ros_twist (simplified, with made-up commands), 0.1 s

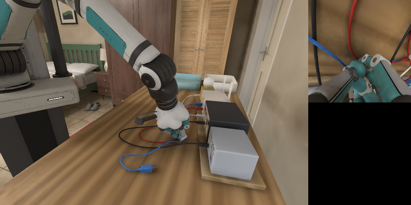R 532 449 855, -5 39 -92, -12 91 39, 25, tips 0 32 89, 5 1 143, -3 -12 124, 9 -13 107, -6 1 144. Base. Camera 833 140 1162, -75 52 -40, 57 82 1

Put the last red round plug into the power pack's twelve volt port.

twist: {linear: {x: -0.004, y: 0.000, z: -0.013}, angular: {x: 0.00, y: 0.00, z: 0.00}}
gripper: {position: 0.031}
thumb: {thumb_x: 0.000, thumb_y: 0.000, thumb_z: 0.000}
index: {index_x: 0.000, index_y: 0.000, index_z: 0.000}
middle: {middle_x: 0.000, middle_y: 0.000, middle_z: 0.000}
ring: {ring_x: 0.000, ring_y: 0.000, ring_z: 0.000}
little: {little_x: 0.000, little_y: 0.000, little_z: 0.000}
cmd_vel: {linear: {x: 0.000, y: 0.000}, angular: {z: 0.00}}
